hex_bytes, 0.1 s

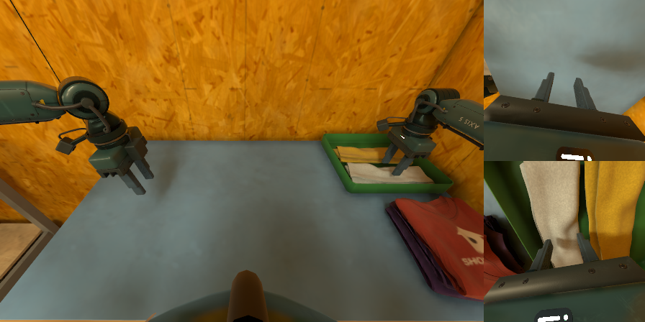R 472 396 441, 0 100 -1, 2 1 100, 47. L -235 331 310, 14 99 0, 3 -1 100, 39. Base. Camera 1245, 0 65 76, 100 0 0

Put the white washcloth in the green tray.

8247E5731800800800679800800800800800800A45800800800
